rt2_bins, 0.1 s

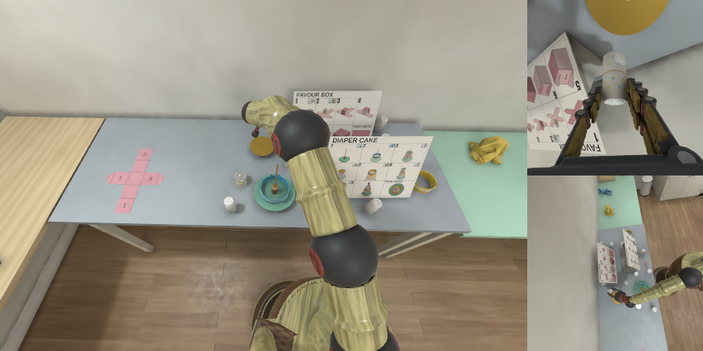R 795 422 1025, 68 -14 -72, 21 98 1, 43. Base. Camera 44 222 1779, 49 17 -85, 33 -94 0

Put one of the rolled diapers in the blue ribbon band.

0 113 121 135 128 128 131 190 128 128 128
